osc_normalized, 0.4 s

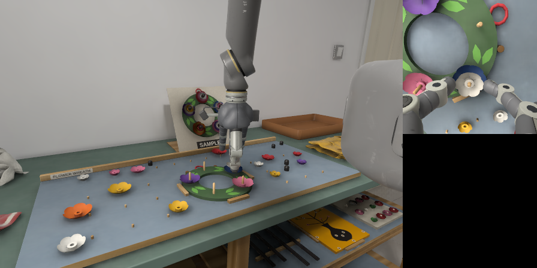R 550 -123 64, 0 0 -100, 77 -64 0, 41, tips 0 -34 176, 30 111 167, 0 30 178, -30 111 168. Base. Camera 79 352 327, 77 -58 -27, -60 -80 0

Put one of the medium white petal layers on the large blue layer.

[-0.001, -0.001, -0.025, 0.000, 0.000, 0.000, 0.66, 0.000, 0.000, 0.000, 0.000, 0.000, 0.000, 0.000, 0.000, 0.000, 0.000, 0.000, 0.000, 0.000, 0.000, 0.000]
